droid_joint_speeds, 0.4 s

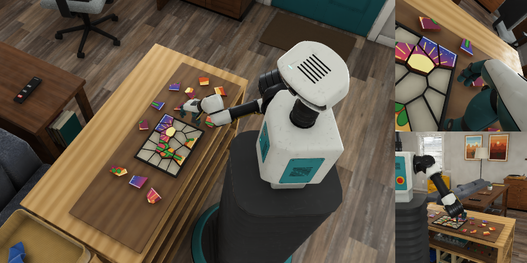R joints -33 31 114 -9 -58 67, 275 -409 78, 1 0 -100, 76 -65 1, 68, tips 16 5 125, 24 88 126, 7 88 125, -10 40 66, -21 39 59. Torso joints 449. Base. Camera 299 522 1428, -3 -54 -84, -100 4 2

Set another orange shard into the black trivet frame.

[-0.13, 0.15, -0.02, -0.07, -0.56, 1.08, 0.29, 0.000, 0.000, 0.000, 0.000, 0.000, 0.000, 0.000, 0.000, 0.000, 0.000, 0.000, 0.000, 0.000, 0.000, 0.000, 0.000, 0.000, 0.000, 0.000]
